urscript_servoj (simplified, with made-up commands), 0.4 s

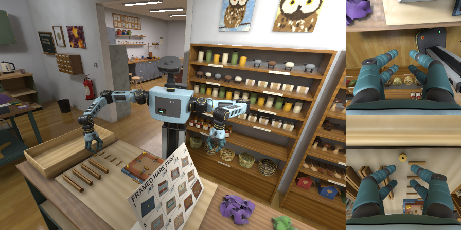R joints 58 84 -70 99 -84 73 27, 431 -415 76, 6 20 -98, -97 26 0, 28, tips 18 -22 131, 19 22 131, -19 22 131, -19 -22 131. L joints 67 101 -56 132 -79 96 -76, 320 371 212, 0 0 -100, -32 -95 0, 21, tips 18 19 131, 19 -19 131, -19 -19 131, -19 19 131. Torso joints 722. Base. Camera 1159 336 787, -87 -25 -42, -29 96 4
right: servoj([1.0207, 1.4722, -1.2201, 1.7246, -1.4603, 1.2815, 0.4700])
right: rq_move(190)
right: set_thumb([0.018, -0.022, 0.131])
right: set_index([0.019, 0.022, 0.131])
right: set_middle([-0.019, 0.022, 0.131])
right: set_ring([-0.019, -0.022, 0.131])
left: servoj([1.1691, 1.7649, -0.9729, 2.2995, -1.3788, 1.6698, -1.3268])
left: rq_move(206)
left: set_thumb([0.018, 0.019, 0.131])
left: set_index([0.019, -0.019, 0.131])
left: set_middle([-0.019, -0.019, 0.131])
left: set_ring([-0.019, 0.019, 0.131])
set_torso([0.722])
set_base([0.000, 0.000, 0.0000])

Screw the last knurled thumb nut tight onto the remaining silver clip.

right: servoj([0.9640, 1.4354, -1.2563, 1.6870, -1.4951, 1.1942, 0.4583])
right: rq_move(191)
left: rq_move(207)
